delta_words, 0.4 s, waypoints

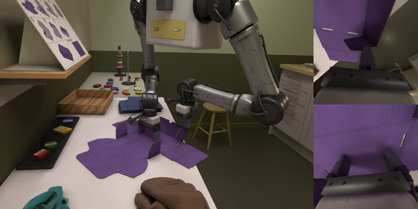R -21 492 970, 0 100 0, -71 0 70, 90. L 148 414 927, 3 100 4, 72 -5 69, 0. Base. Camera 507, 1 33 94, 100 -4 0

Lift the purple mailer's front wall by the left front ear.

R down 7 tipaway 0 open 1 L left 34 down 12 near 34 tipaway 1 tipright 1 open 1 B500500500
